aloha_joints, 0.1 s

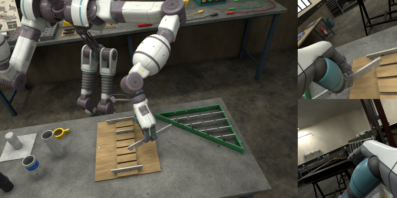R joints 69 7 -15 133 26 -86 69, 659 30 487, 39 83 -41, 90 -23 38, 119, tips 21 -14 152, 30 130 154, 6 130 155. L joints 66 97 -60 108 46 -61 84, 572 722 85, 4 6 -100, -60 -80 -7, 0, tips 22 -48 153, 33 -69 155, 9 -69 154. Torso joints 470. Base. Camera 1122 1021 890, -66 -32 -68, -37 93 -8
[1.154, 1.689, -1.041, 1.891, 0.802, -1.064, 1.469, 0.00, 0.022, -0.048, 0.153, 0.033, -0.069, 0.155, 0.009, -0.069, 0.154, 1.207, 0.116, -0.263, 2.327, 0.451, -1.504, 1.204, 1.00, 0.021, -0.014, 0.152, 0.030, 0.130, 0.154, 0.006, 0.130, 0.155, 0.470, 0.000, 0.000, 0.000]

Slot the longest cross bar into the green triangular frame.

[1.143, 1.729, -1.047, 1.867, 0.827, -1.125, 1.558, 0.00, 0.024, -0.065, 0.147, 0.032, -0.060, 0.152, 0.008, -0.060, 0.150, 1.208, 0.116, -0.262, 2.327, 0.451, -1.504, 1.204, 1.00, 0.021, -0.014, 0.152, 0.030, 0.130, 0.154, 0.006, 0.130, 0.155, 0.470, 0.000, 0.000, 0.000]
